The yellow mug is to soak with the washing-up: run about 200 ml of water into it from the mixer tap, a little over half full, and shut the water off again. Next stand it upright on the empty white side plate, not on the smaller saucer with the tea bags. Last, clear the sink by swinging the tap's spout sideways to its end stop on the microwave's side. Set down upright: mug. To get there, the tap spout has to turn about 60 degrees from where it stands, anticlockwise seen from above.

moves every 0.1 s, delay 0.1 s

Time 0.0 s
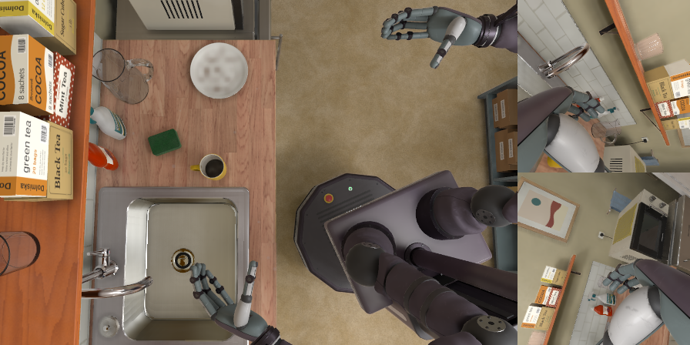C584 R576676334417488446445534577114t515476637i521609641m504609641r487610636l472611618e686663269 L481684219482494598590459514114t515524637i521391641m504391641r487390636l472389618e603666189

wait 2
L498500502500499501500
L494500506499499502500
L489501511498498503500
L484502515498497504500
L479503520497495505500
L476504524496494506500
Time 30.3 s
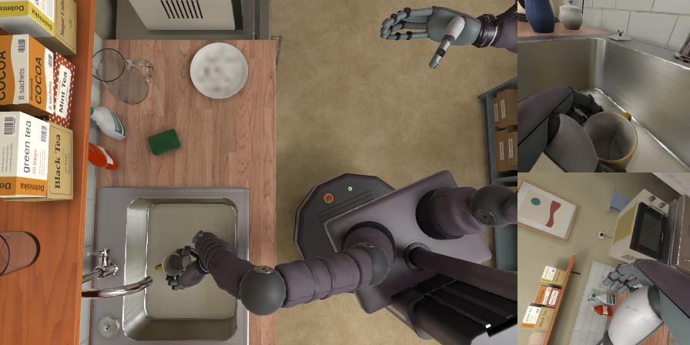C584 R576676334417488446445534577114t515476637i521609641m504609641r487610636l472611618e686663269 L426817201440577522534500594067t515498640i521416641m504415640r487419636l472418620e501693206

hold
hold
hold
hold
L501494499
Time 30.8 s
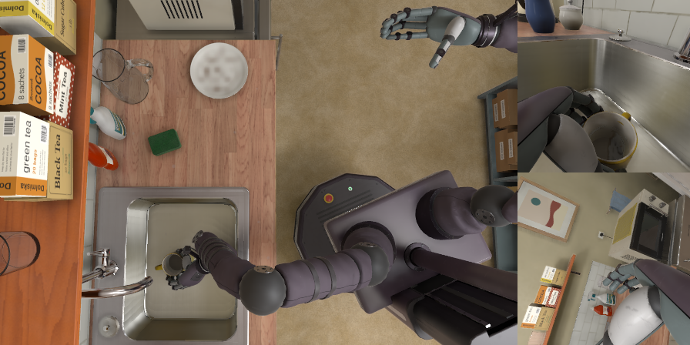C584 R576676334417488446445534577114t515476637i521609641m504609641r487610636l472611618e686663269 L426818201440577522534500594067t516498640i521416641m504415640r487420636l472419620e501693206

L501489499
L501478500500501501500
L501467501
L503453504500502500500
L504444509500503500500
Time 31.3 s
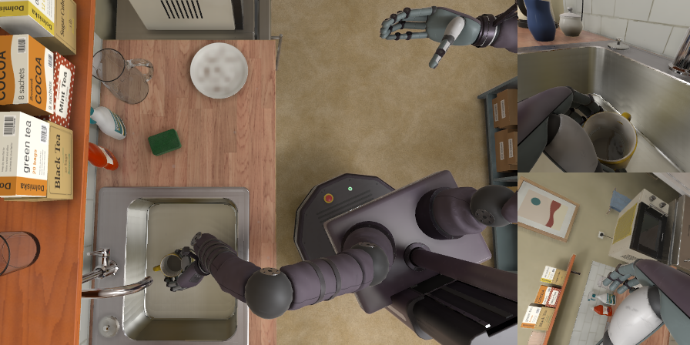C584 R576676334417488446445534577114t515476637i521609641m504609641r487610636l472611618e686663269 L426810201440577522535500594067t516498640i521416641m504415640r487420636l472419620e505689206

L506439516500504500500t500460493r501506499
L507438522500504500500
L509438528500503500500
L510439532500503500500
L511441536500504500500
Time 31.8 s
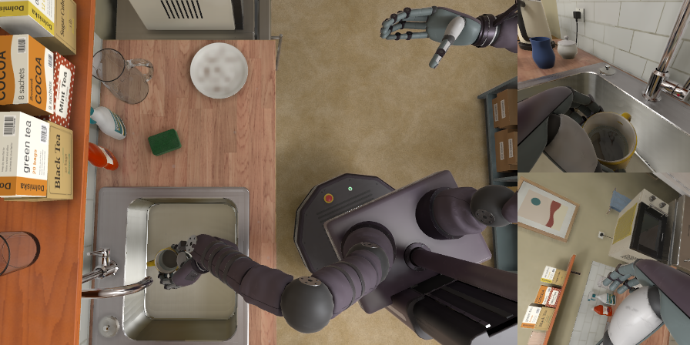C584 R576676334417488446445534577114t515476637i521609641m504609641r487610636l472611618e686663269 L428782211441577525539500592067t514498640i521416641m504415640r487419636l472419620e526671204

L512444539501504500500
L513449545501504500500
L514457551501504500500
L515468556500504500500
L516478561500504500500
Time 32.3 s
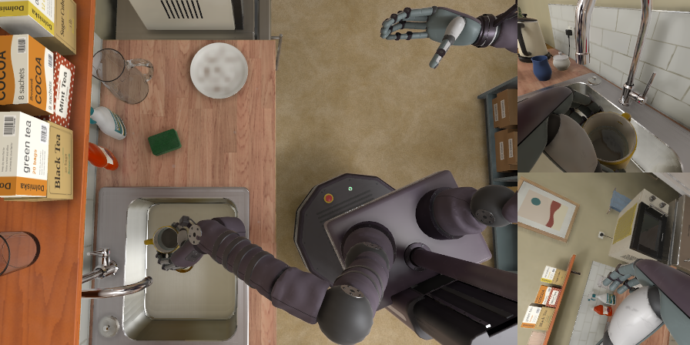C584 R576676334417488446445534577114t515476637i521609641m504609641r487610636l472611618e686663269 L434762231443577529545500590067t514498640i521416641m504415640r487419636l472419620e538665203

L517487564500504500500
L517493565500504500500
L517496565
L517497565500503501500
L517497565501504501500
